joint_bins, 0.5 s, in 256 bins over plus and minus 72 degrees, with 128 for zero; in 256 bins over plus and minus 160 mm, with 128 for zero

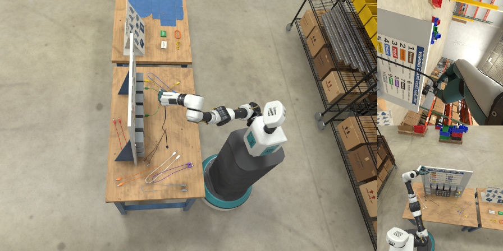R joints 116 -12 24 -44 -85 -39, 633 -251 762, 16 -87 -46, 98 18 0, 3, tips 15 33 124, 16 57 125, 7 45 63, -10 43 56, -22 42 51. Torso joints 359. Base. Camera 850 519 1968, -23 -41 -88, -96 27 12

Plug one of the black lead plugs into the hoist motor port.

128 127 129 127 127 128 0 128 128 128 128 128 128 128 128 128 128 128 128 128 128 128 128 148 88 128
